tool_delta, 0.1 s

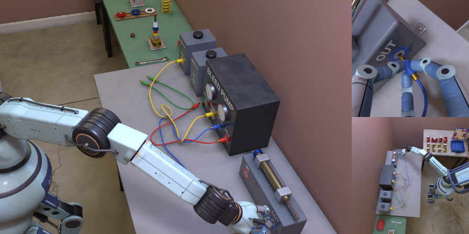R 271 1021 586, 66 73 18, -61 66 -43, 13, tips 0 -17 146, 12 2 146, -14 1 146. Base. Camera 1931, 1 70 72, 100 -1 0

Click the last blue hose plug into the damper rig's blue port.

R501495505500500500487t500501500i481496490m520497489 B500500500
